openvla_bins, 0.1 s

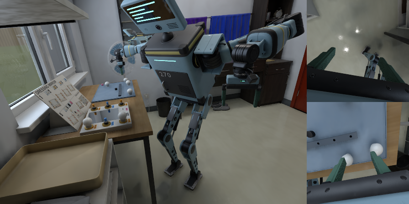R -332 -308 1682, 10 91 41, -21 -38 90, 63. L 368 6 683, 10 92 39, -94 -4 34, 110. Base. Camera 474, -9 -92 -39

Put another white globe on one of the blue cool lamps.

131 129 144 128 128 128 147 128 128 128 128 128 128 255 128 128 128
